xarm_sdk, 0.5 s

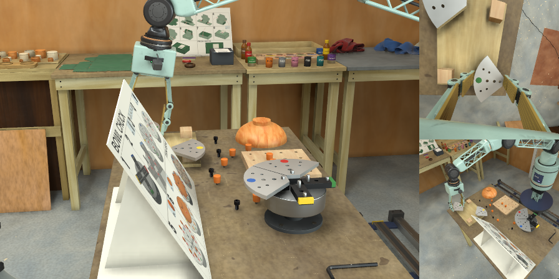R 1151 -170 49, 17 -1 -99, 98 -3 17, 88. Base. Camera 1117 1251 507, -10 -94 -34, -99 11 -1
arm.set_servo_cartesian([1150.8, -170.3, 49.5, 170.1, 0.2, 88.4])
arm.set_gripper_position(424)
base.move(0.0, 0.0, 0.0)

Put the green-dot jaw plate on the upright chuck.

arm.set_servo_cartesian([1142.4, -158.0, 70.7, 170.1, 0.2, 88.4])
arm.set_gripper_position(375)
base.move(0.0, 0.2, 0.0)
